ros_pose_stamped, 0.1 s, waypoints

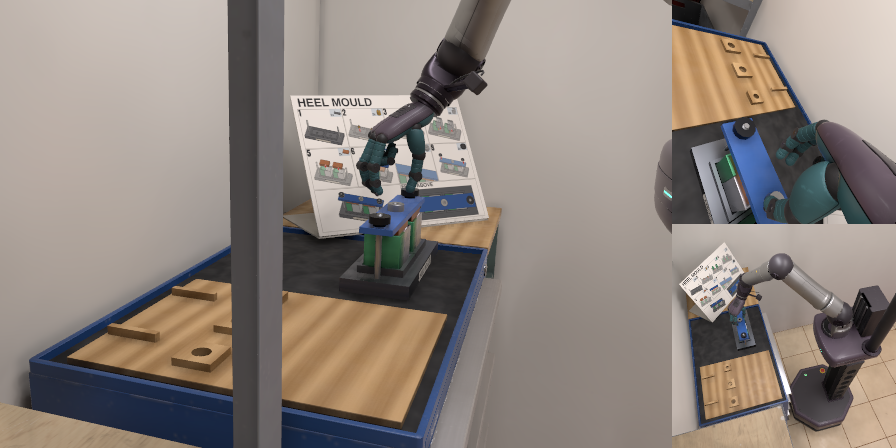R 511 -255 157, 0 0 -100, 79 62 0, 44, tips 15 17 124, 24 76 126, 7 77 125, -10 40 66, -21 39 59. Base. Camera 253 762 357, 32 -91 -25, -94 -34 3
pose: {position: {x: 0.5112, y: -0.2546, z: 0.1568}, orientation: {x: 0.437, y: 0.899, z: -0.001, w: 0.003}}
gripper: {position: 0.0444}
thumb: {thumb_x: 0.0149, thumb_y: 0.0173, thumb_z: 0.1244}
index: {index_x: 0.0238, index_y: 0.0765, index_z: 0.1257}
middle: {middle_x: 0.0067, middle_y: 0.0767, middle_z: 0.1254}
ring: {ring_x: -0.0098, ring_y: 0.0401, ring_z: 0.0659}
little: {little_x: -0.0211, little_y: 0.0387, little_z: 0.0592}
base: {forward: 0.0000, left: 0.0000, turn_left: 0.000}

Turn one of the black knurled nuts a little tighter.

pose: {position: {x: 0.5108, y: -0.2280, z: 0.1562}, orientation: {x: 0.316, y: 0.949, z: 0.000, w: 0.002}}
gripper: {position: 0.0445}
thumb: {thumb_x: 0.0143, thumb_y: 0.0167, thumb_z: 0.1248}
index: {index_x: 0.0238, index_y: 0.0764, index_z: 0.1257}
middle: {middle_x: 0.0071, middle_y: 0.0772, middle_z: 0.1256}
ring: {ring_x: -0.0099, ring_y: 0.0401, ring_z: 0.0661}
little: {little_x: -0.0210, little_y: 0.0389, little_z: 0.0584}
base: {forward: -0.0001, left: 0.0000, turn_left: 0.000}
